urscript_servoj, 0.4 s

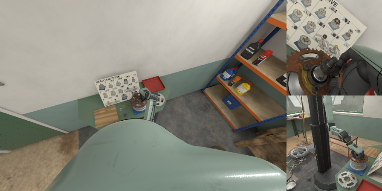R joints 25 6 94 24 -65 -37, 598 -135 141, 8 1 -100, 98 16 8, 0, tips 22 43 129, 27 69 132, 8 52 81, -13 49 72. Torso joints 826. Base. Head -14 58. Camera 97 -17 993, 52 -13 -84, -24 -97 0
servoj([0.4342, 0.1009, 1.6366, 0.4225, -1.1381, -0.6508])
rq_move(255)
set_thumb([0.022, 0.043, 0.129])
set_index([0.027, 0.069, 0.132])
set_middle([0.008, 0.052, 0.081])
set_ring([-0.013, 0.049, 0.072])
set_torso([0.826])
set_base([0.000, 0.000, 0.0000])
set_head([-0.2427, 1.0064])

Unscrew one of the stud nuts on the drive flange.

servoj([0.4872, 0.1812, 1.5330, 0.5835, -1.2769, -0.9734])
set_thumb([0.025, 0.058, 0.120])
set_index([0.027, 0.054, 0.122])
set_middle([0.008, 0.053, 0.076])
set_ring([-0.013, 0.051, 0.068])
set_base([0.000, 0.000, 0.0001])
